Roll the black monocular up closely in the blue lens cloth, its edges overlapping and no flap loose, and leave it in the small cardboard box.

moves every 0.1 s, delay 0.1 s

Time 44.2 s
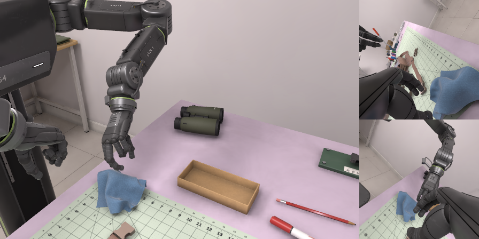C530 R440587356501600501544498590026t513520605i520558605m506559605r492534555l482532550e358550330 L468614393535592480548501588036t512485604i520436606m505436605r492466556l482468550e484553491

R495497500499500501500
hold
R500499502
hold
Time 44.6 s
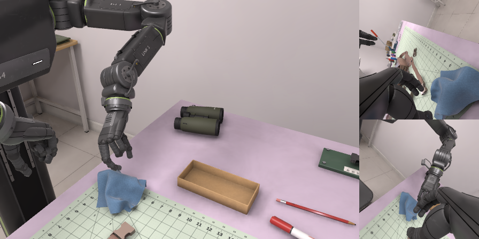C530 R438585355500600500544500590026t513520605i520558605m506559605r492534555l482532550e356548330 L467613393538590479549500587036t512485604i520436606m505436605r492466556l482468550e484553490

hold
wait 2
R500498502
hold
hold
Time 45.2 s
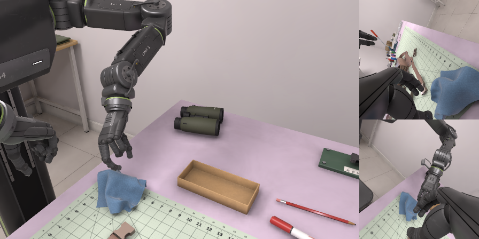C530 R438584356500600500544500590026t513520605i520558605m506559605r492534555l482532550e357548330 L467613393538590479549500587036t512485604i520436606m505436605r492466556l482468550e484552490

hold
L497507503
L495516504
L493524505
L493527504
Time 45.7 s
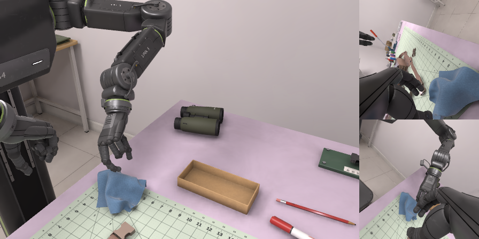C530 R438584356500600500544500590026t513520605i520558605m506559605r492534555l482532550e357548330 L467616393538590479549500587036t512485604i520436606m505436605r492466556l482468550e484554490

L495525504
L497521503
L499517502
L500515501
